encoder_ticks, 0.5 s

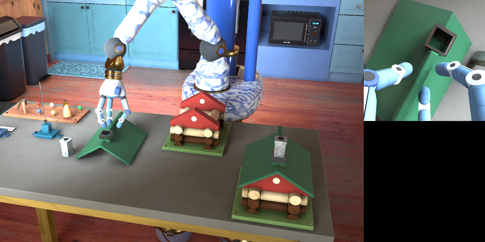R joints 44 30 9 102 15 32 41, 523 -277 89, 36 0 -93, 2 -100 0, 38, tips 0 -28 146, 23 13 147, -23 13 147. Torso joints 478. Base. Camera 1688 223 710, -88 -19 -44, -21 98 0
2545,2392,2152,3205,2217,2417,2515,38,0,-28,146,23,13,147,-23,13,147,478,0,0,2048

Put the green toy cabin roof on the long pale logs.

2546,2402,2153,3208,2220,2403,2511,8,0,-13,143,8,4,142,-8,4,142,478,0,0,2048
